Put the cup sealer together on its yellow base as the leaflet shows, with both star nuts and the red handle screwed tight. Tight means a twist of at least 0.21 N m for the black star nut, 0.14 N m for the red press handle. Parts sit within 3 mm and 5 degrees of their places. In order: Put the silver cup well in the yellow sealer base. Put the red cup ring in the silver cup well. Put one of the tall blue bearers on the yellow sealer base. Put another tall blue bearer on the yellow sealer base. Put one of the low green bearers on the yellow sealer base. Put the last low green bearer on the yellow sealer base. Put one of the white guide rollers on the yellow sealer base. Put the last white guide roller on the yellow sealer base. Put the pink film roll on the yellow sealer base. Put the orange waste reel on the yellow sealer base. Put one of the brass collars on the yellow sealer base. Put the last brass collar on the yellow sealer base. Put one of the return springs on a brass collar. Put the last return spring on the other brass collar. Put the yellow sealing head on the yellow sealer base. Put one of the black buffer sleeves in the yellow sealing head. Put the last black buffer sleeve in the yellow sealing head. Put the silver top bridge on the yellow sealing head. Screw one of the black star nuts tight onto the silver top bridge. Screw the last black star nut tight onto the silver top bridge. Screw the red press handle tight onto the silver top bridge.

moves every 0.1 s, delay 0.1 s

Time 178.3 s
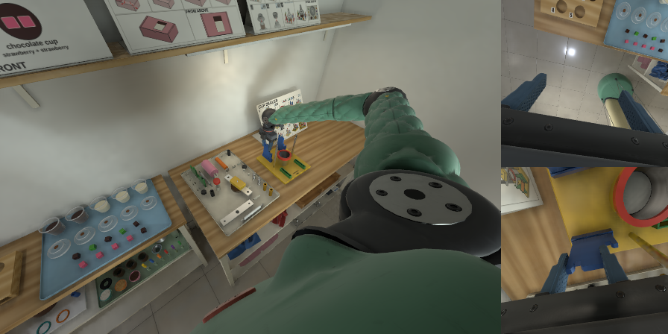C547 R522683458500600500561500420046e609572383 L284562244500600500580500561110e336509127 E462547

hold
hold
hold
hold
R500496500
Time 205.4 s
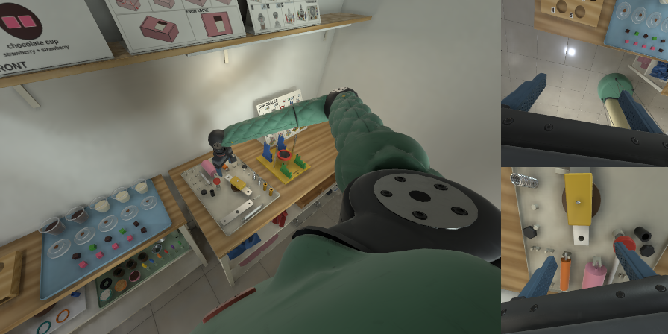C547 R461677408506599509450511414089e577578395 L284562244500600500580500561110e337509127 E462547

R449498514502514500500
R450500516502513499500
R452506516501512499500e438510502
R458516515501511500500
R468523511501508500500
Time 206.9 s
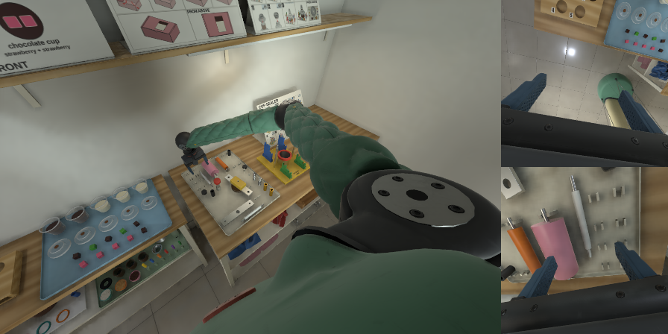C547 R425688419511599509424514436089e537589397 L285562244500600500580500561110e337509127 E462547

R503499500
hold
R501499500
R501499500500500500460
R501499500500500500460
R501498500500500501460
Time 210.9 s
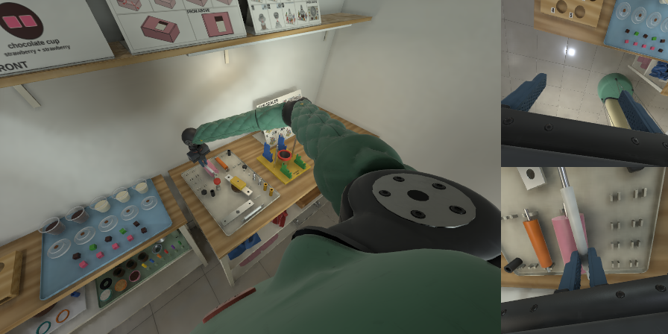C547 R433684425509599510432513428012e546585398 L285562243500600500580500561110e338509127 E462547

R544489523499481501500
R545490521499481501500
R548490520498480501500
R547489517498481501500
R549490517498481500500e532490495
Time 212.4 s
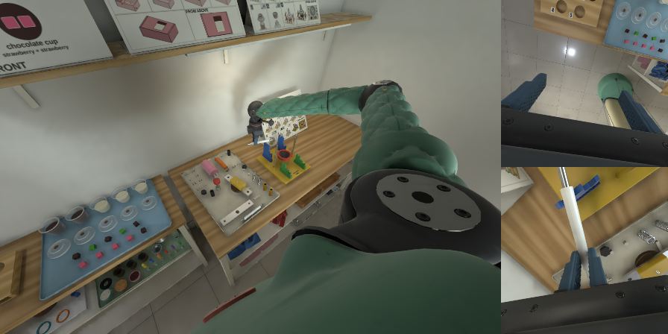C547 R509667452499600503534503406012e610566383 L284562243500600500580500561110e336509127 E462547

R556499505498481499500e525494485
R549514503499483499500e517500489
R534530502499488499500e503506497
R520538501499493499500e493511503
R509534500
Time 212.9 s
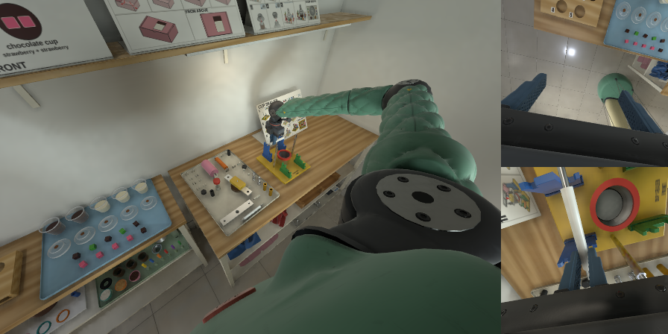C547 R531672455500600500558500419012e618565378 L284562244500600500580500561110e335509127 E462547

R503523499
R501509499501500500500
hold
hold
hold
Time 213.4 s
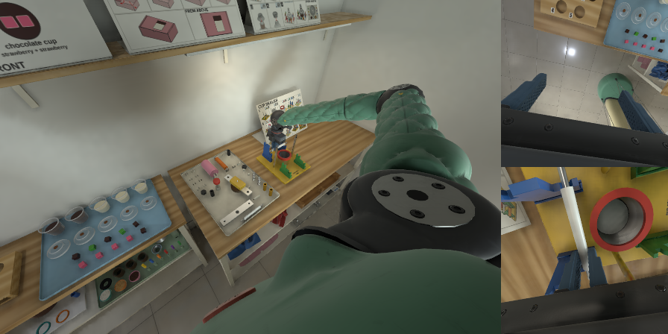C547 R534683454500600500561500420012e617568378 L284562243500600500580500561110e336509126 E462547

hold
hold
R498498499
hold
hold
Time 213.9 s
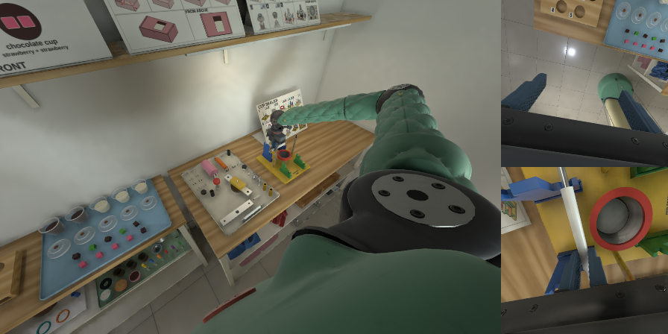C547 R534683455500600500560500420012e617568379 L284562244500600500580500561110e336508127 E462547

hold
R501501499
R501505499
R500508499
R500509500
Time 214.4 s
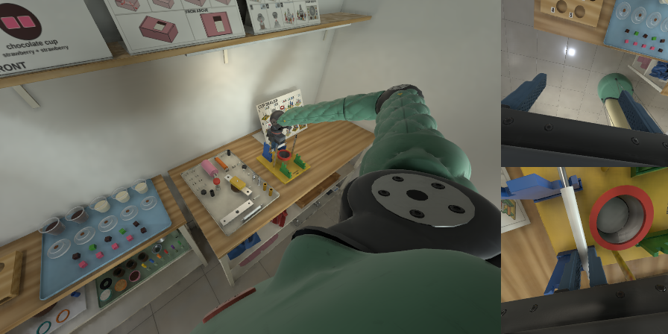C547 R534684455501600500560500420012e616569379 L284562244500600500580500561110e336509127 E462547

R500509500
R501508499
hold
R501500499
hold
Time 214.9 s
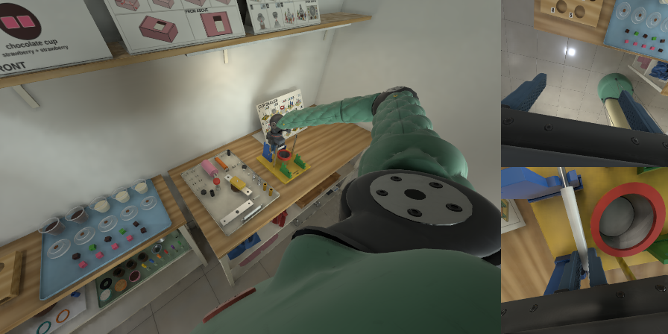C547 R534689454500600500560500420012e615570380 L284562244500600500580500561110e336509127 E462547

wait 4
R501498499
hold
hold
R501499499
hold
R501499499500500500510
R501499499500500500507
hold
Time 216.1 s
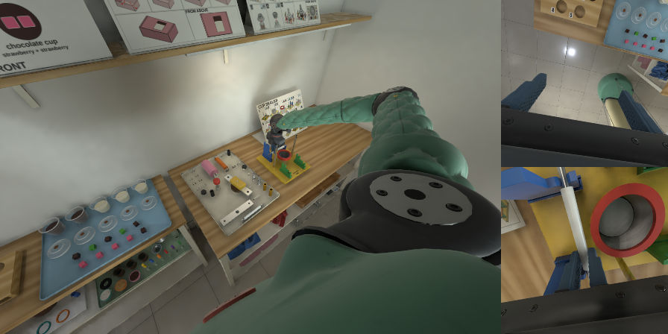C547 R534689455500600500561500420012e615571380 L284562244500600500580500561110e336509127 E462547

hold
R500489499
R500474499
R498459498
R495449496
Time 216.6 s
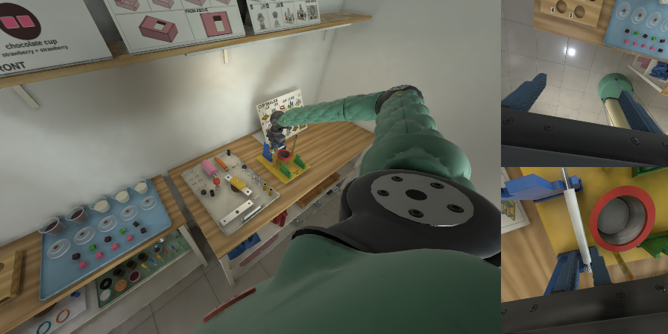C547 R534680454500600500560500420019e618568378 L284562244500600500580500561110e336509127 E462547

R484453492e499488502
R471469486500499500500
R462490477
R462508467
R468518460499499500500
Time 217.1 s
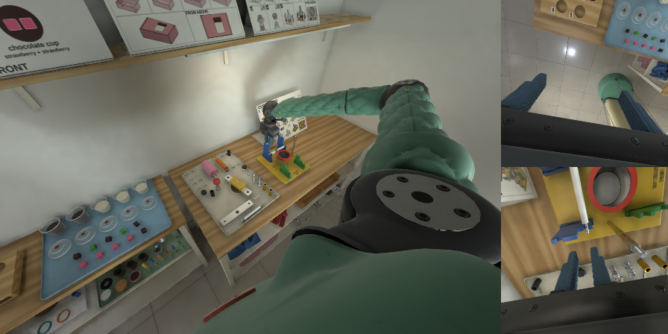C547 R521668447500600500561500421019e617565379 L284563244500600500580500561110e336509127 E462547

R473519454
R477519450500499500500e489508506
R481517450e491506505
R482517448500499501500e490508505
R483517448
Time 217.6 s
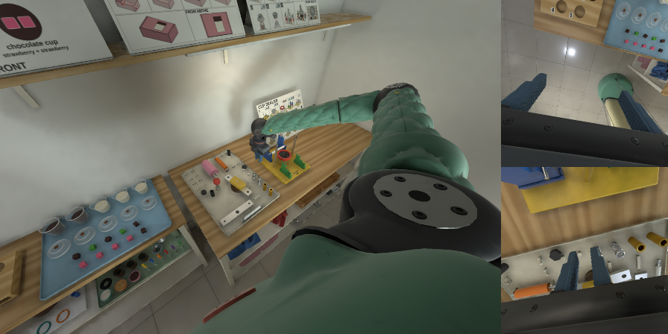C547 R507678423501600500562500422019e614568381 L284562243500600500580500561110e336509127 E462547

R485518447
R488518446500499500500
R491516447
R494515446499499500500
R496514444
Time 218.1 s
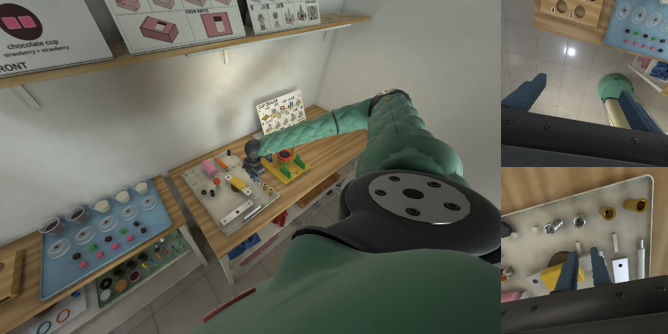C547 R500688392501600500564500423019e612574381 L284562244500600500580500561110e336509127 E462547

R498514445500499501500e490511503
R499514445
R500512447
R502510453
R503508462
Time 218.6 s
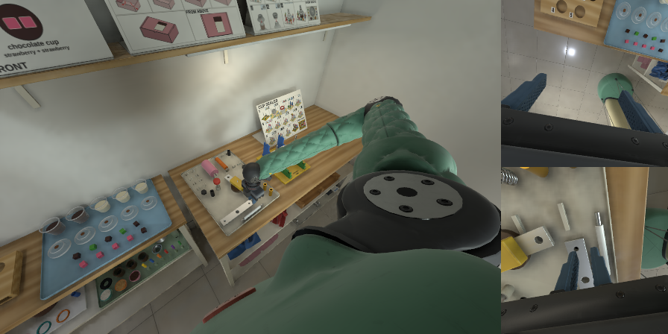C547 R499695366500600500564500423019e610579382 L284562244500600500580500561110e336509128 E462547

R503505478
R502502490
hold
hold
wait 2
R502499500
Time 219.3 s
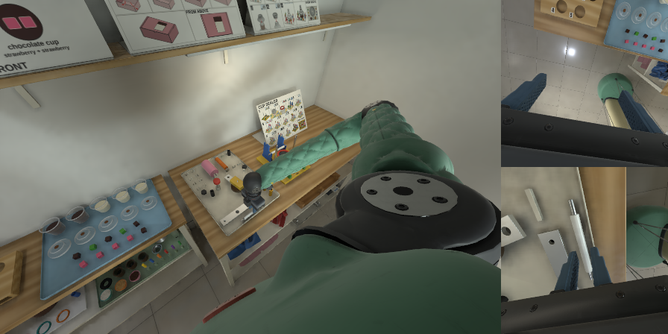C547 R500697358500600500564500423019e609583381 L284562244500600500580500561110e336508128 E462547

R502499500500499500500
R502500500
hold
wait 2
R501499500500500500481
hold
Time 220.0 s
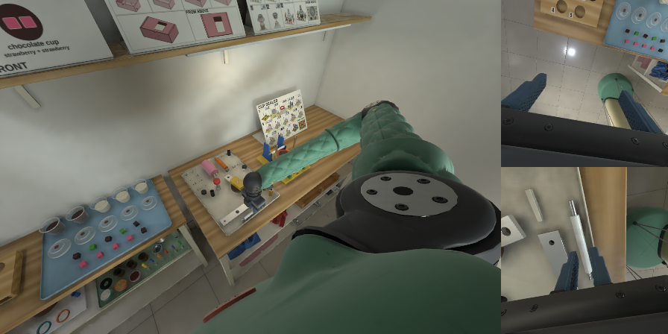C547 R500697358500600500565500424019e609583381 L284562244500600500580500561110e336508128 E462547

hold
hold
R502503500
R501511500500501500500
R501516500
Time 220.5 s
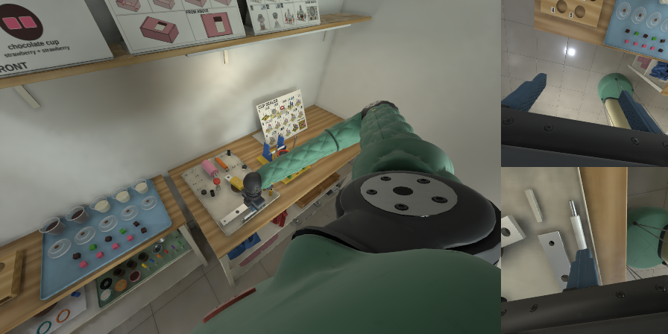C547 R500698358500600500565500424000e609583381 L284562244500600500580500561110e336508128 E462547

R501515500e490506504
R500509501
R499503502
R498501503
R498501503
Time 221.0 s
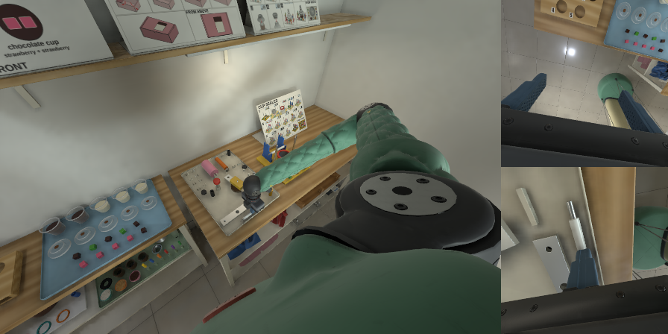C547 R499703359500600500564500423000e606585383 L284562244500600500580500561110e336509128 E462547

R498501503
R498501504
R498501503
hold
R501498500
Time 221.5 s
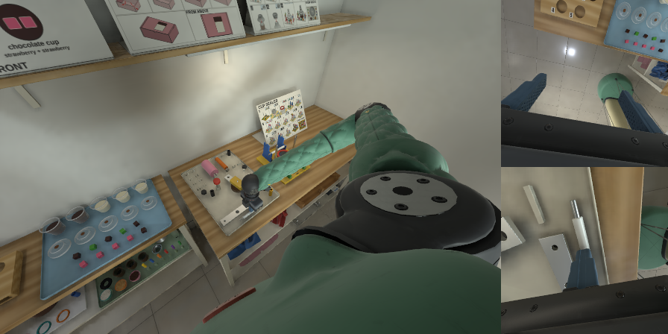C547 R498703361500600500564500424000e605585383 L284562244500600500580500561110e336508128 E462547

R502493500
R501486500
R501482499
R501485499
hold
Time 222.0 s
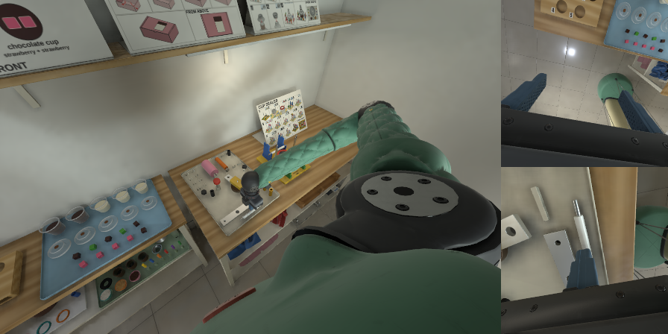C547 R498698360500600500564500423000e606583382 L284562244500600500580500561110e336509127 E462547

hold
hold
R493500492500500500520
R485500484
R483500481
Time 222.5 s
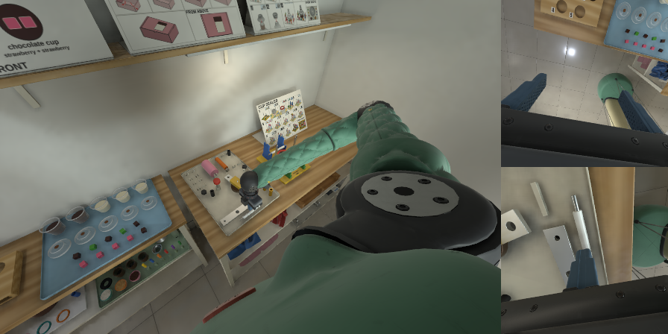C547 R495697358500600500564500423000e606583383 L284562244500600500580500561110e336508128 E462547

R486500484e480508508
R493500490
hold
hold
hold
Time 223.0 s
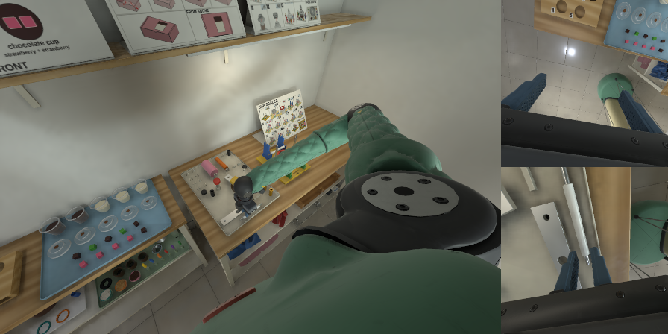C547 R491697353500600500564500423020e599587385 L284562244500600500580500561110e337508128 E462547

R501510500
R500520500
R500521500
R501516500
R502508500
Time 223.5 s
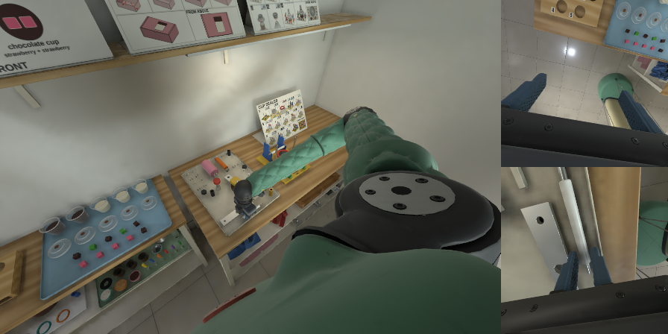C547 R490705353500600500564500424020e597590385 L284562244500600500580500561110e336508128 E462547

hold
hold
hold
R501499500500500500480
hold
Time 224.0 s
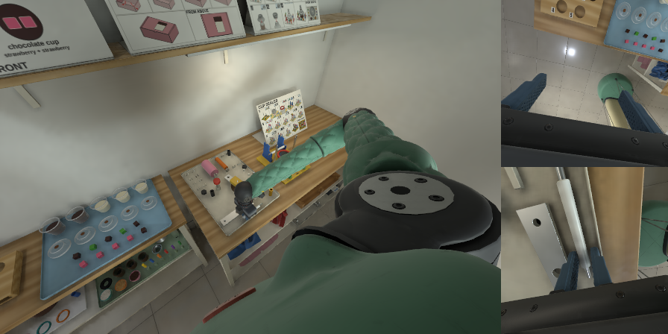C547 R491706353500600500564500423020e597591385 L284562244500600500580500561110e336508128 E462547

hold
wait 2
R501499499
hold
hold
R501497500
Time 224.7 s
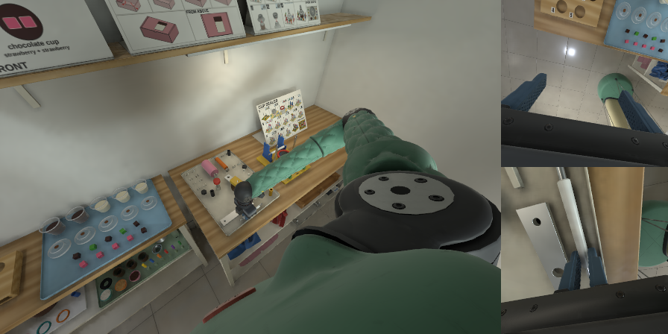C547 R491706353500600500564500424013e597591385 L284562244500600500580500561110e336508128 E462547

R502486500
R504474501
R512465506
R522463513501500501500e528472494
R533471522501501501500
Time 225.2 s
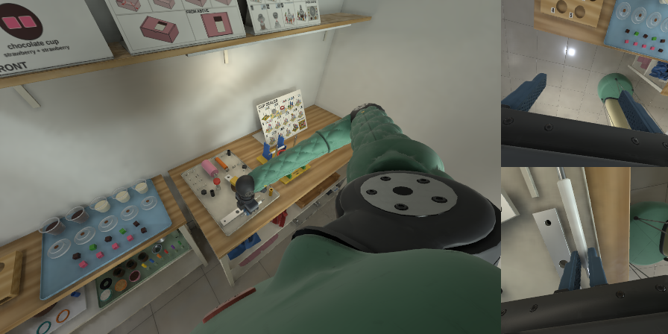C547 R494695355500600500564500424013e602586384 L284562244500600500580500561110e337509127 E462547

R540483528501501501500
R542490534501501502500
R540491537502501502500
R537491539502501501500
R535491540502501501500
